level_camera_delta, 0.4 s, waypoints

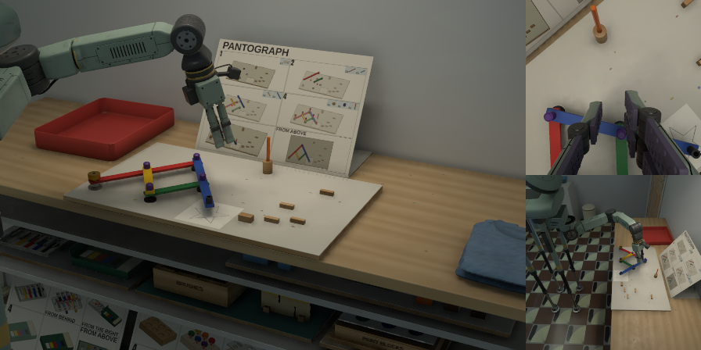R -92 617 1691, 25 96 13, 40 2 -92, 25. Base. Camera 753, 0 39 92, 100 0 0

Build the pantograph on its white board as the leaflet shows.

R600492570501465494500
